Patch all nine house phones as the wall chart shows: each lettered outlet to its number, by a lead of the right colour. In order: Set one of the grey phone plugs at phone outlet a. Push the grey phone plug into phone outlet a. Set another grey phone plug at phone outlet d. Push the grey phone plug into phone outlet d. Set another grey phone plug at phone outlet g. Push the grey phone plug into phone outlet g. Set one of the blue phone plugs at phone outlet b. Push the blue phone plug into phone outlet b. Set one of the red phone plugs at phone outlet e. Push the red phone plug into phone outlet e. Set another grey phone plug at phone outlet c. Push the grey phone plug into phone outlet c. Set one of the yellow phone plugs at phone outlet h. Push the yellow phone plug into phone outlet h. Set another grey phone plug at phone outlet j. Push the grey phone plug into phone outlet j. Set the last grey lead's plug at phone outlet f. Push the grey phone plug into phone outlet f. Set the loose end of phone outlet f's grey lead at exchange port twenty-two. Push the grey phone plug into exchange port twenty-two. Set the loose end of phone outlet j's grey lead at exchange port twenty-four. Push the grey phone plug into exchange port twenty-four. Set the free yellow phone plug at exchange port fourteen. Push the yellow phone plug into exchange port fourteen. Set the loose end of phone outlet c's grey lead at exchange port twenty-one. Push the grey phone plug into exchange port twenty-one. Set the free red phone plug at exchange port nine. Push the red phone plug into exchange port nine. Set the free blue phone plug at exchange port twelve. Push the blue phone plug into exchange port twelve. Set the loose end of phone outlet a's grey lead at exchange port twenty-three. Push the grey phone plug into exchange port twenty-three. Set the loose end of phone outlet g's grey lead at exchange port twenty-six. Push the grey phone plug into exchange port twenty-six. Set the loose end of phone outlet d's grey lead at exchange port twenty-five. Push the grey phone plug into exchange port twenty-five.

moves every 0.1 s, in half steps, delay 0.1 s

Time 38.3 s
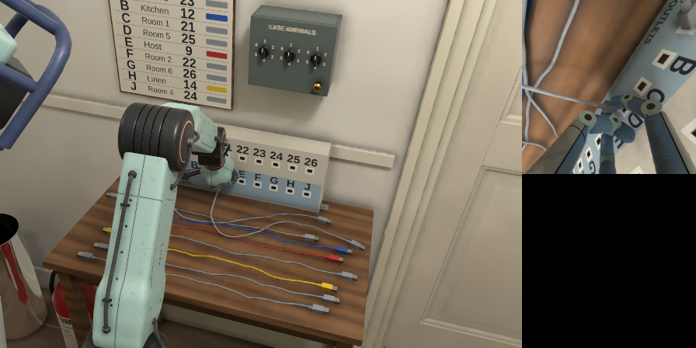C535 R484694516510586549520449584018t500526609i513503642m487503643e464595412

hold
R499500507498500496500
R501500514497500492500
R502500515
R504500514
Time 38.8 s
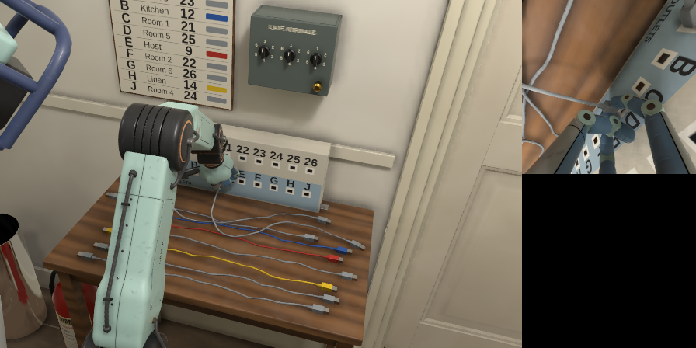C535 R484694518514587548519450585018t500526609i513503642m487503643e463596413

R504500514
R504500514
hold
R500502503
R500502500
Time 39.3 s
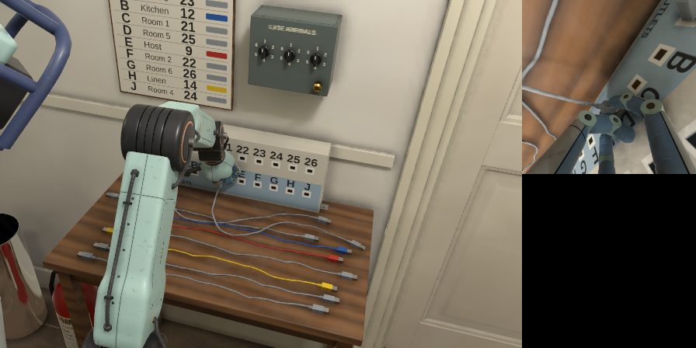C535 R485693521514587548519450585018t500526609i513502641m487501642e464598415

hold
hold
hold
Ri506504499m494504499
Rt500500501
Ri506505499m494505499
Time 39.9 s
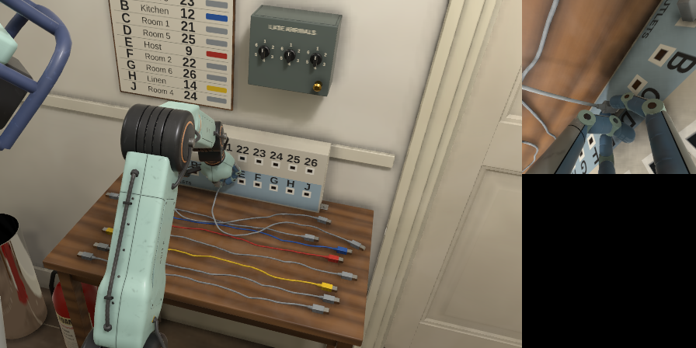C535 R485694520514586548519450585021t500525609i515503640m485502641e464598415

Rt500500498i507505500m494505500
Ri505506503m495506503
Ri500503504m499504504
Ri497501503m502502503
Ri497500503m502501503
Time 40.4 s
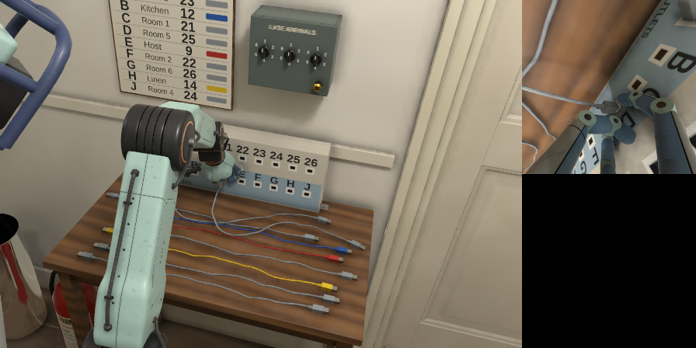C535 R485694521514587548519450585032t500525607i521510643m479510644e464598415

Ri499501503m501501503
Rt500500501m500501502
Rt500500502
Rt500500502
R498500496t500500502
R495500476t500500502
R491500459
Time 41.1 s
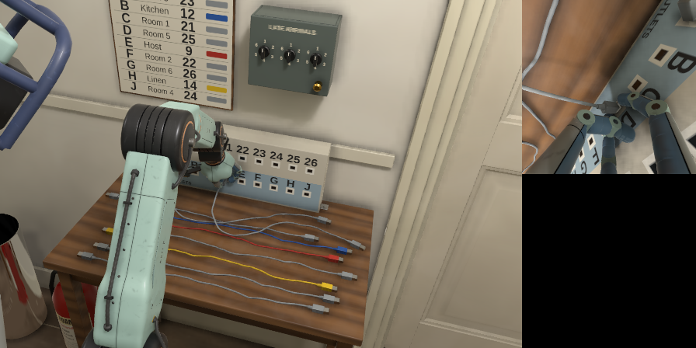C535 R484694520514587548519450585031t500526610i520511647m480511647e464598415

R493500469
hold
hold
hold
Ri493496501m508496500
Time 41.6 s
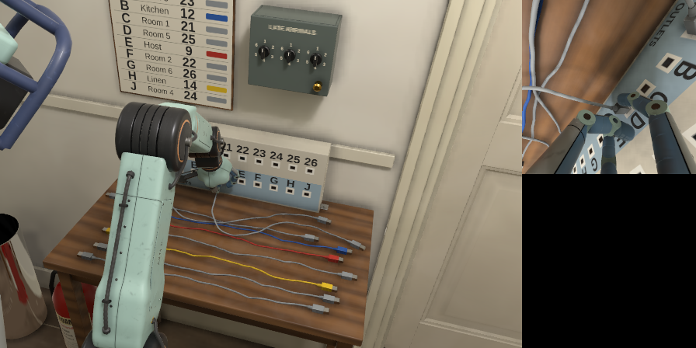C535 R483694515514586548519450584031t500526611i520511647m480511647e463595411

Rm507497501
Ri493496500m507497501
Ri493496499m507496499
hold
Ri493497498m508495497
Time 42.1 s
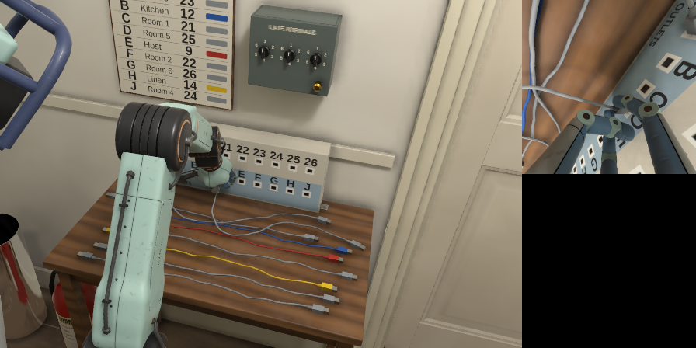C535 R483694515514587548519450585020t500526611i512507648m487507648e463595411

Ri491497497m509496497
Ri490497496m511496496
Ri489498495m511498496
Ri488498494m511500496
Ri488500494m510502495
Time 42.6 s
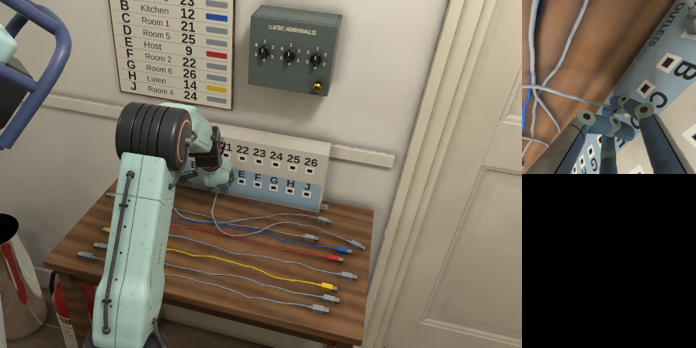C535 R483694515514587548519450585014t500526611i510504648m491503647e463595411

hold
hold
R500500503
R500500506
R502500510
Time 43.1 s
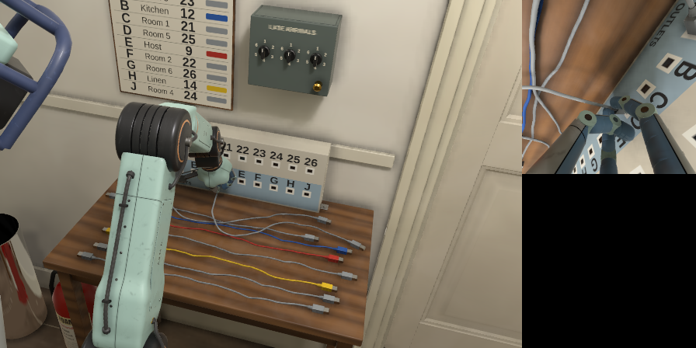C535 R483694515514587548519450585014t500526611i510505647m491504646e463595411

R504500514
R504498517t500500499i499502500m500503501
R504498517i498505500m500507502
R501498514t500499500i496509501m501512503
R499496513i496512502m499514504
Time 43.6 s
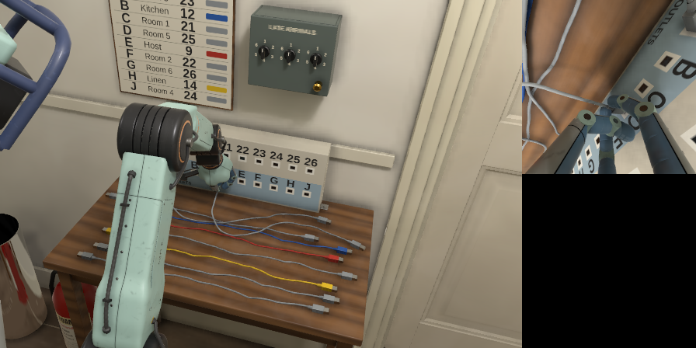C535 R483694517514587548519450585014t500526610i510500646m491499645e463596413

R505496512t500500497i498513503m498515505
R509500511i498513503m498516504
R506502511
R503504511
R502502507
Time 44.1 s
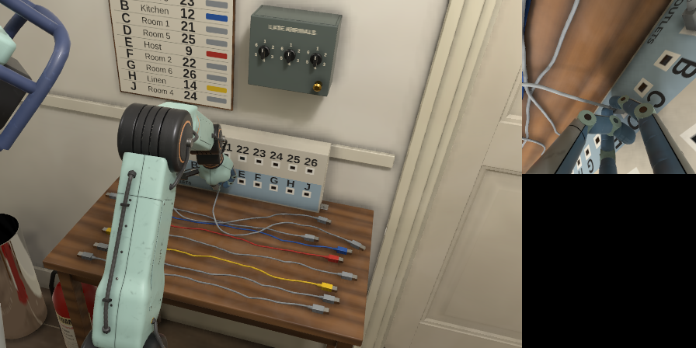C535 R484694517513587548519451585015t500525608i509503648m490503648e463596413

R500500503
R500500503
hold
hold
hold
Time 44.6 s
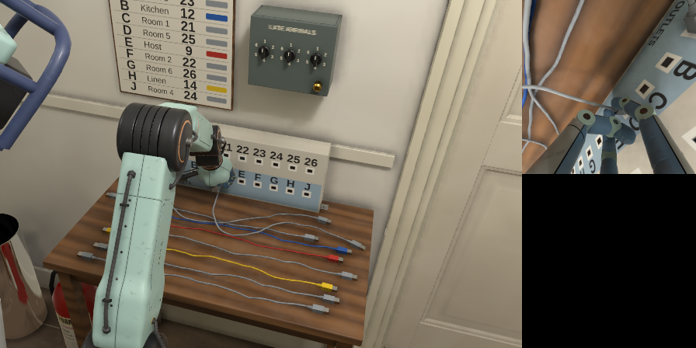C535 R483694516514587548519450585017t500525607i509507649m489507649e463596412

Rt500500504i507504500m493504500
hold
Ri506504499m494504499
Rt500500499i505506499m494505499
Ri507505500m496503500
Ri506502500
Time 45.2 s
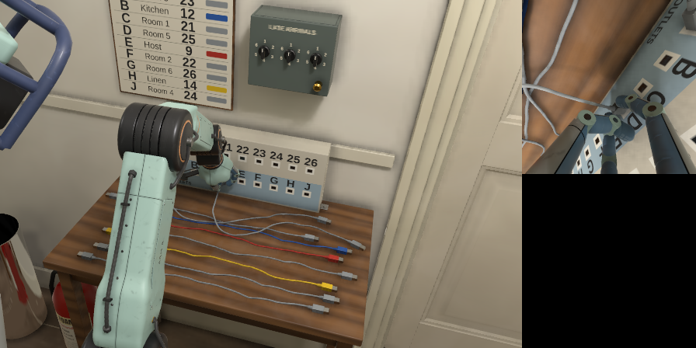C535 R484694517514587548519450585029t500525610i516512647m481512648e463596413

Rm499500500
Rt500500501i501499499m499500499
hold
Rt500500501
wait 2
R511482485500504500500
R524466468500510500500i501500500
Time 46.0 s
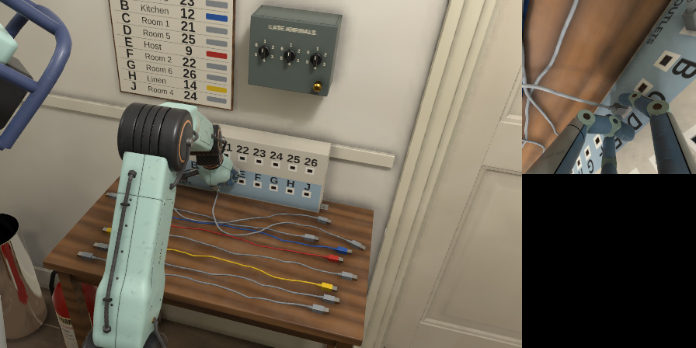C535 R484694517514587548519450585033t500525611i521513647m479513647e463596413

R539462457500524500500
R550470453497538500500
R554482457497546500500
R555494463499550501500
R554500467499550501500
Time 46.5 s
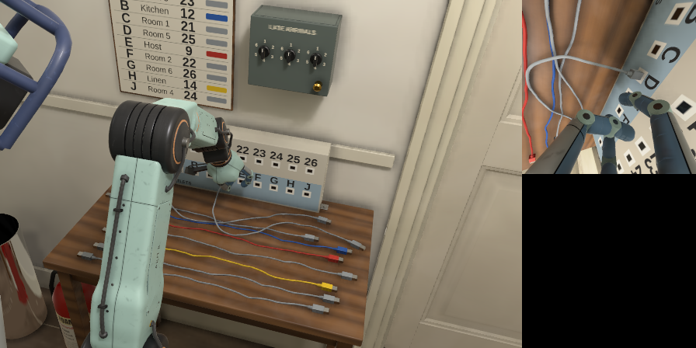C535 R495686506525587543540451577034t500526611i521513647m479513647e463591404

R552504472499550501500
R551504473499550501500
R550504475499550501500
R550506475499550501500
R551508476499550501500
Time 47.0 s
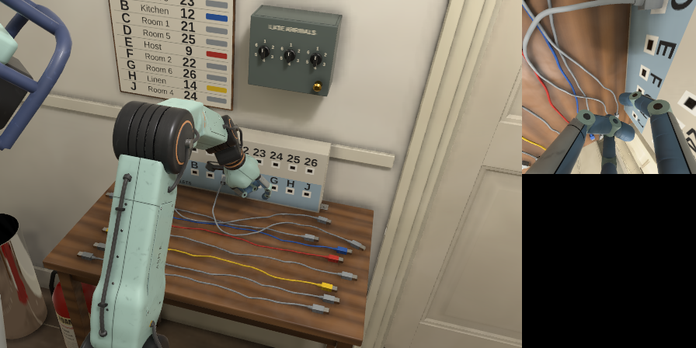C535 R509687497540588527572452550034t500526611i521513647m479513647e464592406

R553506477499550501500
R554506476499550501500
R555510474499550501500
R559516473499550501500
R564522474500548500500
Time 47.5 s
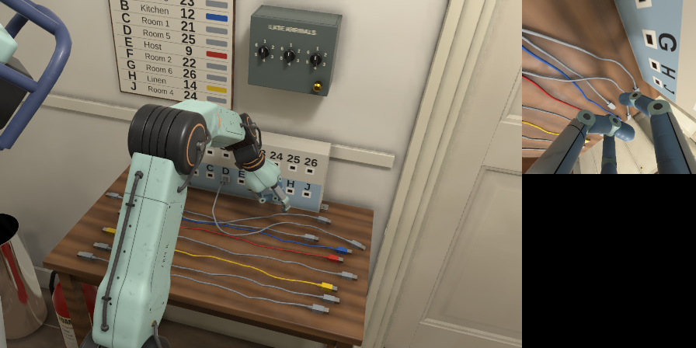C535 R524689489545589506588454512034t500525611i521513647m479513647e469596412

R567526474500546500500
R561528477500536500500
R550526480500522500500
R529516489
hold
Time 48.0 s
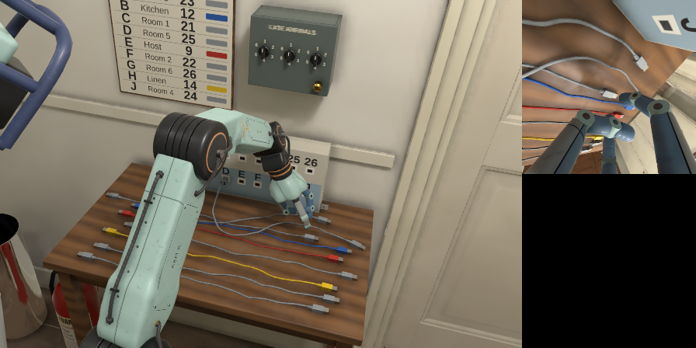C535 R540696482543590489587455479034t500526611i521513647m479513647e477603419

R500500500
hold
R500504500
R501524501
R503544503500502500500
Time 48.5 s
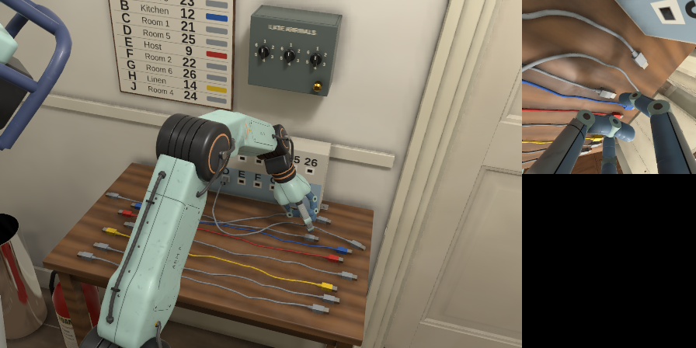C535 R541697482543589489587455479034t500526611i521513647m479513647e477604419

R503548503
R500542500
R498524496
R498508493
hold
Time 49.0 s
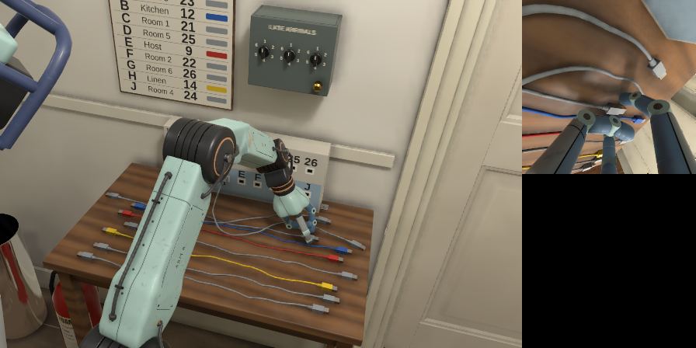C535 R542707482543589489587455478034t500526611i521513647m479513647e479608422

hold
hold
Ri494496501m507496501
Ri486492493m514492493
Ri486492493m514492493
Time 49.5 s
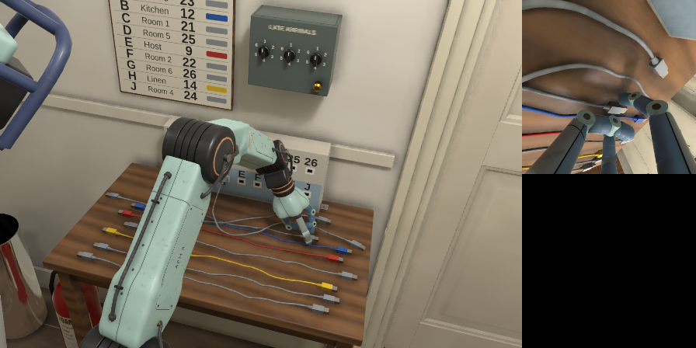C535 R542707481543589489587455478030t500525611i519511647m481511648e479607422

Ri487492492m513492492
Ri486494492m514494492
Ri486496492
Rm514497492
Ri487499493m514498493
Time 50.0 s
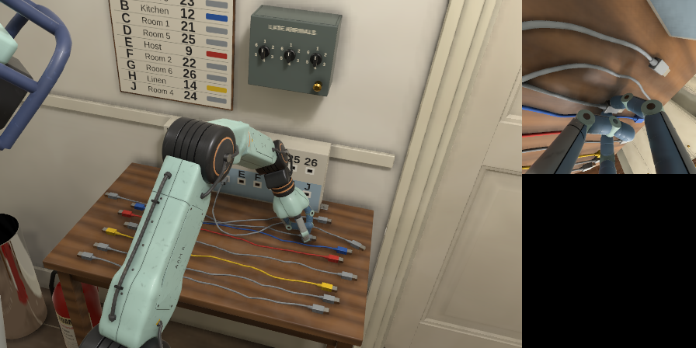C535 R542707481543589489587455478018t500525611i513503642m487503643e479607422

Rt500500499
hold
hold
R493482481500492497500
R485464460500480497500
R478450453500468500500
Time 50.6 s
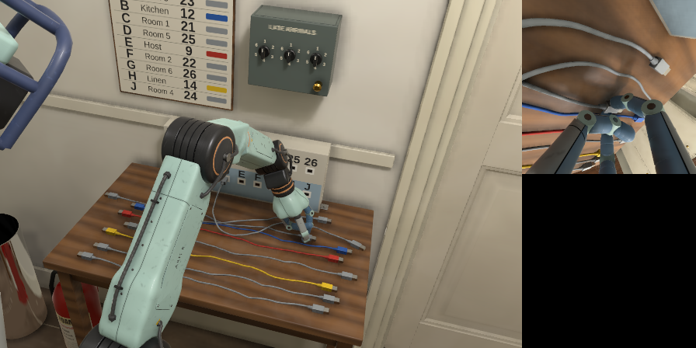C535 R541706480544589490587454480018t500525610i513503642m487503643e478605420

R475450459499458501500
R472456483499452501500
R471464509499450499500
R473476527499452499500
R479486535500452500500
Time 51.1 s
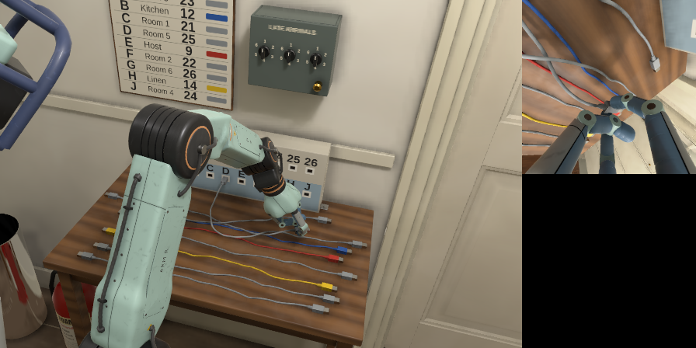C535 R534693474546589507587454516018t500526610i513503642m487503643e470592404

R482492538500452500500
R482494538500452500500
R481494536500452500500
R479496535500450500500
R475498534500450500500
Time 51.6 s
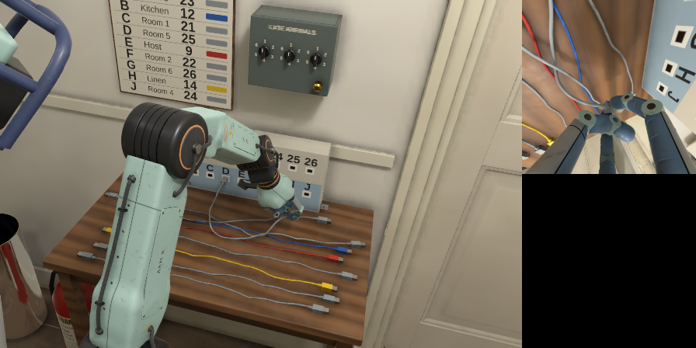C535 R529691484539589526571454553018t500525610i513503642m487503643e469591402

R472498534501452499500
R466500534501450499500
R465504536500450500500
R471510547500452500500
R482514556501456499500
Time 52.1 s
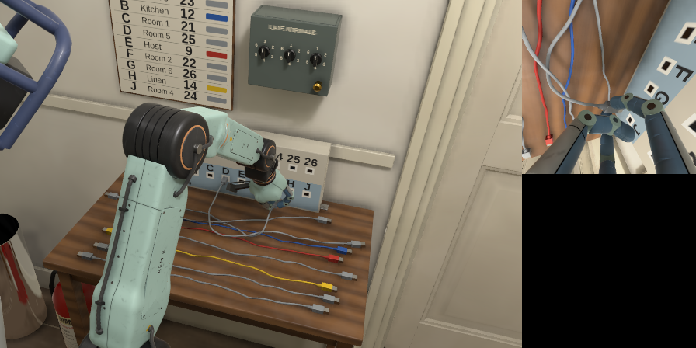C535 R520691494524588541539453579018t500526610i513503642m487503643e469591403

R494512557501472499500
R504510549500488500500
R506508529
hold
hold
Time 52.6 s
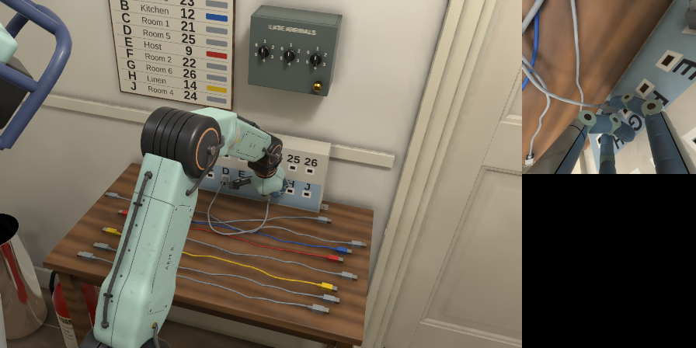C535 R518694507515588544521453586018t500525610i513503642m487503643e473597412

hold
hold
R502498504503502500500
R503498511503504500500
R504500514
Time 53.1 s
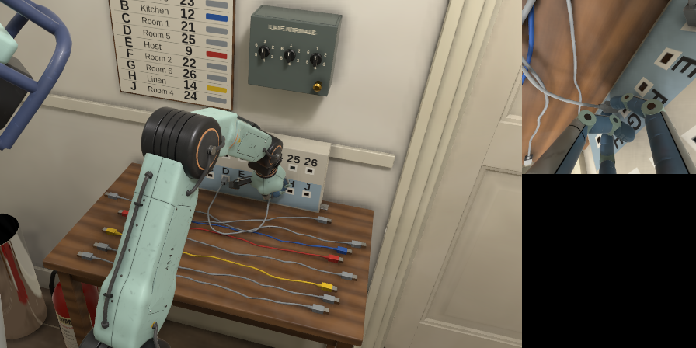C535 R519694508515588546522452585018t500526610i513503642m487503643e474597412

R502500515
R502500515
R504500514
hold
R500500503
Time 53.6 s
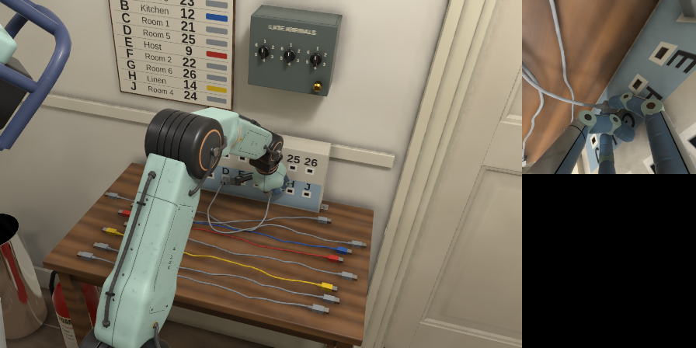C535 R519694511515588545522452585018t500525610i513501641m487501642e474599414

R500500500
hold
hold
Rt500500498i506504499m494504499
Rt500500499i506505499m494505499
Ri505505499m495505499
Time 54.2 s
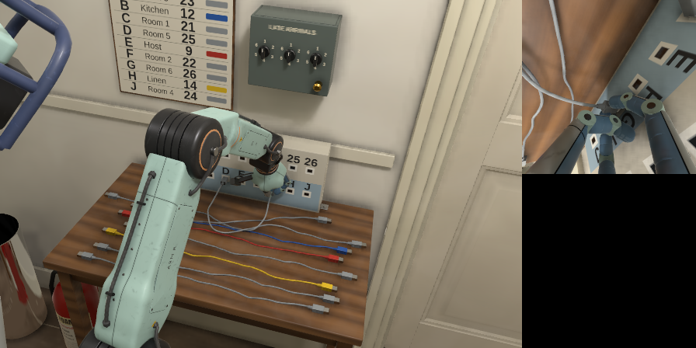C535 R519694511516588546522452585019t500526609i514502640m486501642e474599414

Rt500500501i507506500m493506500
Rt500500501i505506504m495506503
Rt500500502i500503503m499504503
Ri496501503m503501503
Ri497500502m503500502
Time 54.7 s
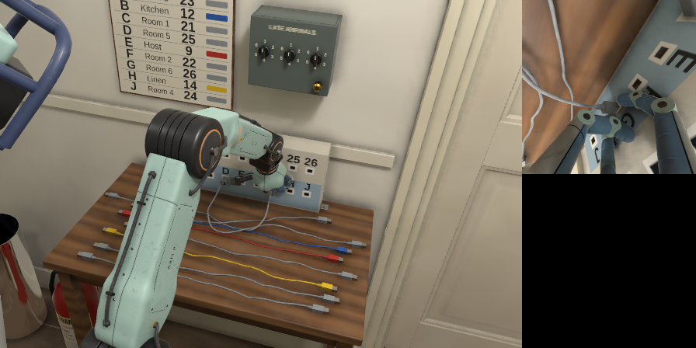C535 R519694511516588546522452585033t500526610i522510642m478510643e474599414

Ri499501503m501501503
Ri501501503
hold
hold
R496502478
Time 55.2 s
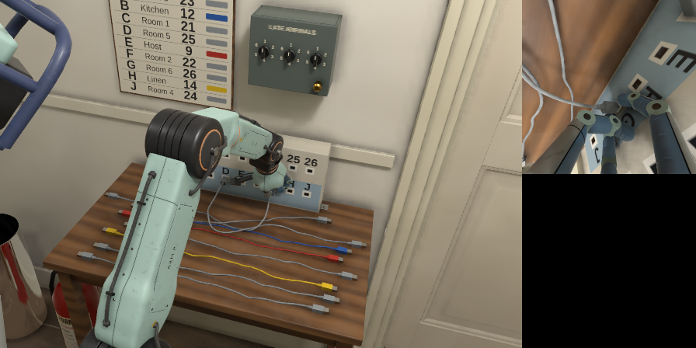C535 R519694511516588546522452585031t500526611i520511646m480511647e474599414

R492502458
R494500468
R497500489
hold
R500500500
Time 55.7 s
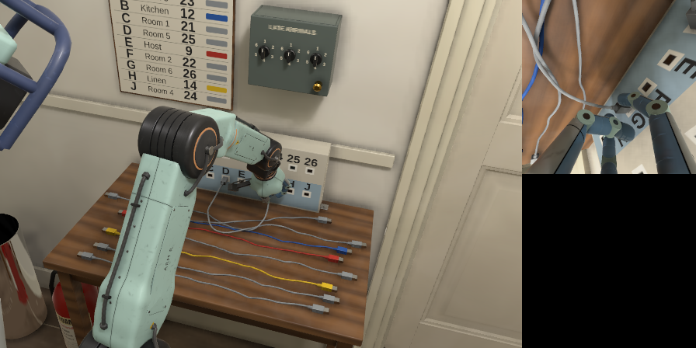C535 R518694505516588546522452585031t500526611i520511647m480512647e473596410

Ri493496500m507496500
Ri493496501m506496501
Ri493496501m506496501
Ri493496499m507496499
hold
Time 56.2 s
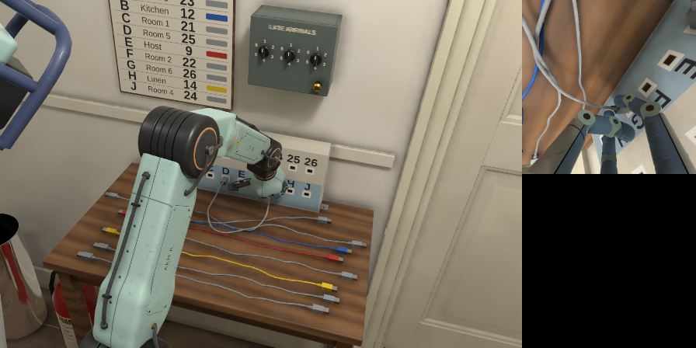C535 R518694505516588546522452585023t500526611i514508648m486508648e473596410

Ri495497498m504498499
Ri493497498m505498499
Ri491497498m507497498
Ri489497497m509496497
Ri488498495m512496495
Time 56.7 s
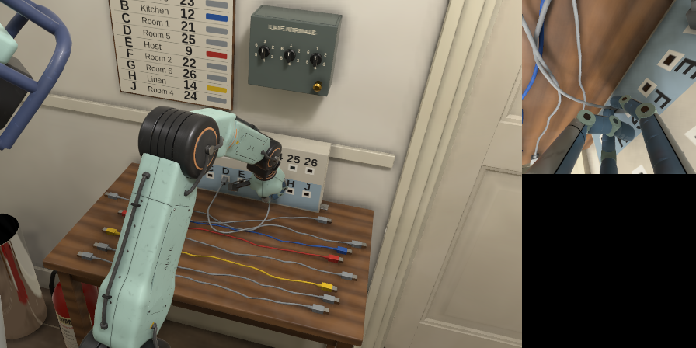C535 R518694505516588546522452585017t500526611i510505648m489505648e473596410

Ri488499494m514496493
Ri490502495m513498493
hold
hold
R500500503
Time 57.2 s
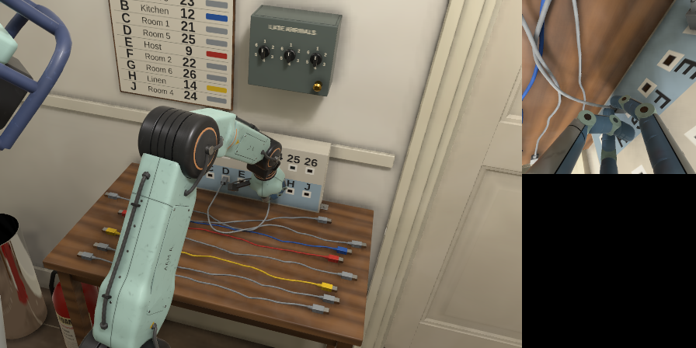C535 R518694505515588546522452585016t500526611i511505648m491505647e473596410

R499500507
R501500511
R504500514
R504500514
R504498514t500500497i497504500m500505502
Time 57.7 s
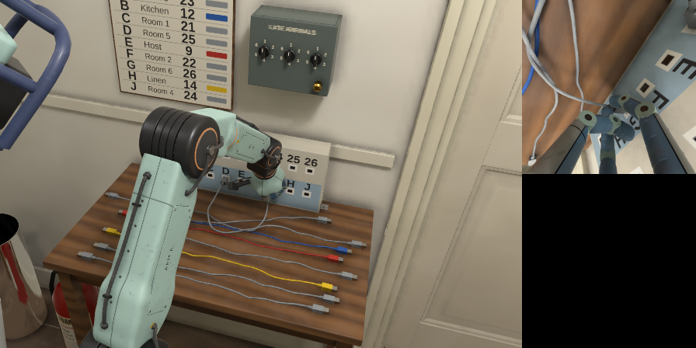C535 R518694507515588545522452585014t500526611i511502647m492501646e473597411

R501498514i495508499m499511503
R501498514i493510499m498515503
R506498511m496516504
R510500509t500500501i494510500m495517505
R506502508t500500502i493510500m496516505
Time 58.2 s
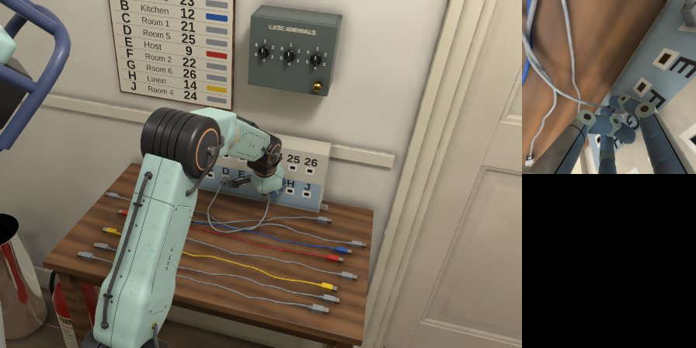C535 R518694508515588545522453585015t500526608i510503646m489502646e473598412

R503504508
R500502503
R500500497t500500498i499505501m510488494
R503500497t500499497i500506501
Ri499507500
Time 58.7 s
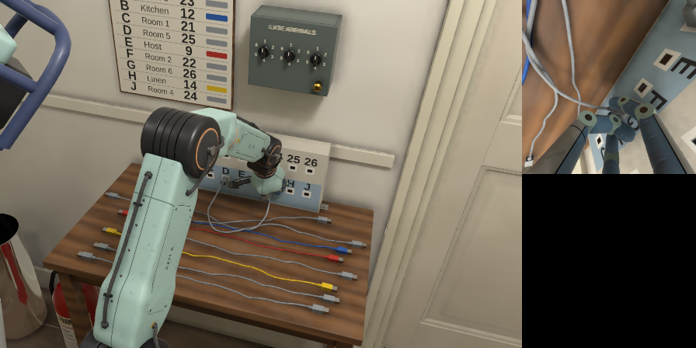C535 R518694508515588545522452585022t500526609i509504647m484515651e473597412

R500500500i497508500
Ri494508499
Ri504508499m493503499
Rt500501501
Rt500501502i505506499m493503499
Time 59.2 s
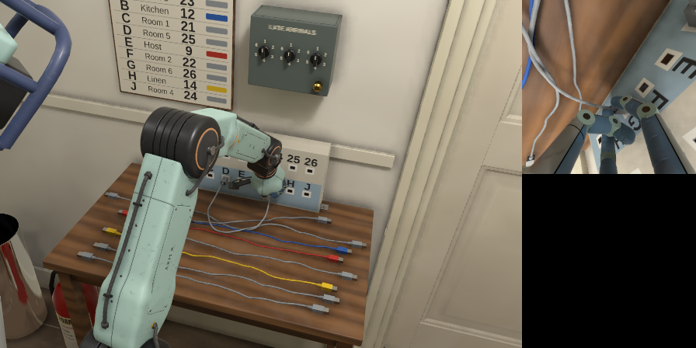C535 R518694507515588545522452585016t500525607i511506646m489504647e473597411

Rt500500502i506505499m492505500
Rt500500502i510503500m494504501
Rt500500502i507501501m496504501
Ri503499502
hold
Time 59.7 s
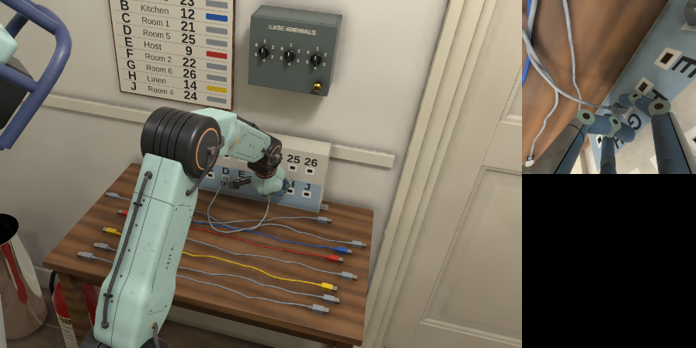C535 R518694508516588546522452585033t500525610i522513646m479510646e473597412

Rm500501500
Rm500501500
hold
Ri500500499
hold
R497496500
R480482493500498500500
R460468485500492500500
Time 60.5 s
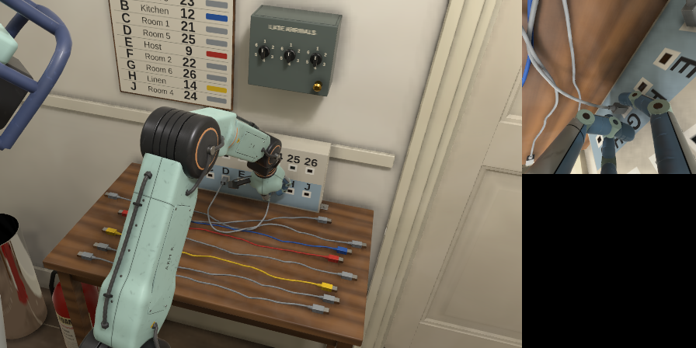C535 R518693507515588546522452585034t500526611i522512646m479512647e473597411

R435464479500478500500
R420470482500464500500
R413482486499456501500
R408494492497450503500
R412502496499448501500
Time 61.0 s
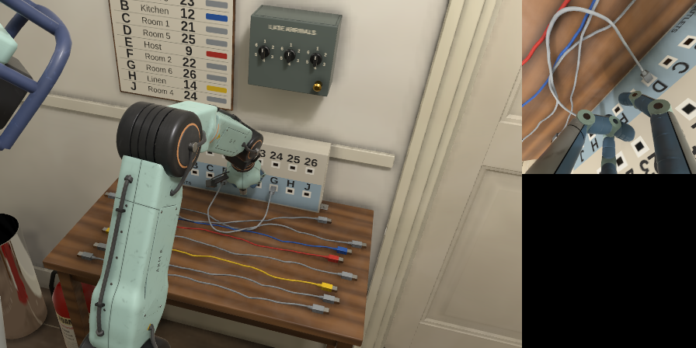C535 R497686503502588548497452588034t500526611i522512646m479512647e467591403

R416508497499446501500
R419508497497446503500
R423508498497448503500
R422506500499448501500
R421506501499448501500
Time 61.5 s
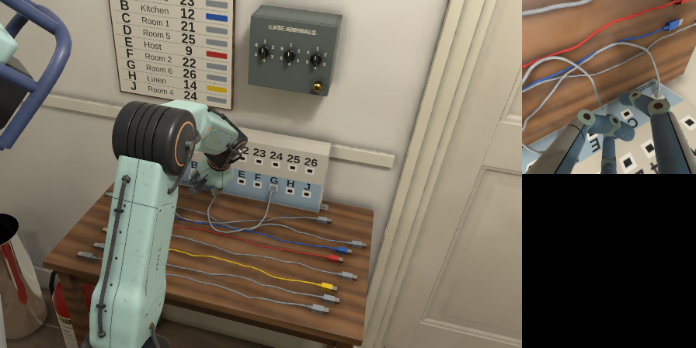C535 R474688502479589541456454577034t500525611i522512646m479512647e465591403

R421508501499448501500
R419508503499448501500
R414512503499448501500
R410516505499448501500
R408520506499452501500
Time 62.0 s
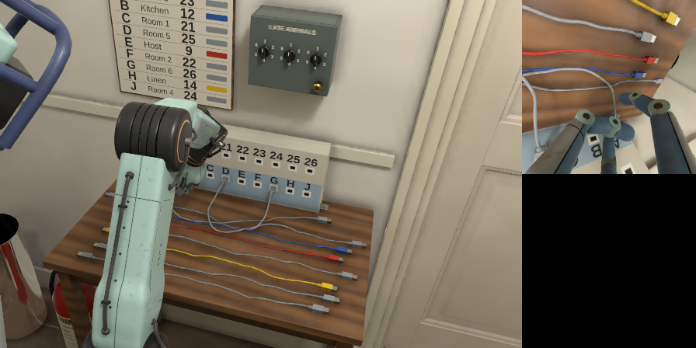C535 R451690503462589525425454547034t500525611i522512646m479512647e463594409

R413524507499458501500
R422526505499470501500
R438522503499482501500
R468512503501492501500
hold
